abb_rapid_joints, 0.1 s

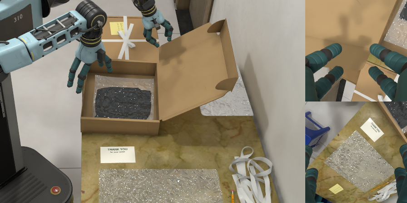R joints 112 2 -87 80 111 -98 -10, 406 72 424, 0 0 -100, 0 100 0, 112, tips 19 -66 131, 19 66 131, -19 66 131, -19 -66 131. L joints 39 129 -75 123 -101 32 -111, 299 578 226, 35 25 -90, -47 -78 -40, 36, tips 19 25 130, 19 -27 131, -19 -27 131, -19 26 131. Torso joints 748. Camera 1192 -725 1453, -40 58 -71, 76 64 9
T_ROB_R: MoveAbsJ [112.4,2.5,-86.6,79.8,111.5,-97.9,-10.4], vmax, fine, tool0;
T_ROB_R: g_MoveTo 111.7;
T_ROB_R: Set_thumb [18.6,-65.8,131.2];
T_ROB_R: Set_index [18.6,65.7,131.2];
T_ROB_R: Set_middle [-18.6,65.7,131.2];
T_ROB_R: Set_ring [-18.6,-65.7,131.2];
T_ROB_L: MoveAbsJ [39.2,128.8,-74.8,122.9,-100.8,31.9,-111.1], vmax, fine, tool0;
T_ROB_L: g_MoveTo 35.6;
T_ROB_L: Set_thumb [18.6,25.3,130.3];
T_ROB_L: Set_index [18.6,-26.5,130.5];
T_ROB_L: Set_middle [-18.6,-26.5,130.5];
T_ROB_L: Set_ring [-18.6,26.5,130.5];
Set_torso [748.4];

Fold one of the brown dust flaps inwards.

T_ROB_L: MoveAbsJ [36.6,129.1,-88.6,115.1,-105.4,9.0,-124.9], vmax, fine, tool0;
T_ROB_L: g_MoveTo 39.8;
T_ROB_L: Set_thumb [18.6,27.9,131.3];
T_ROB_L: Set_index [18.6,-28.3,131.4];
T_ROB_L: Set_middle [-18.6,-28.3,131.4];
T_ROB_L: Set_ring [-18.6,28.3,131.4];
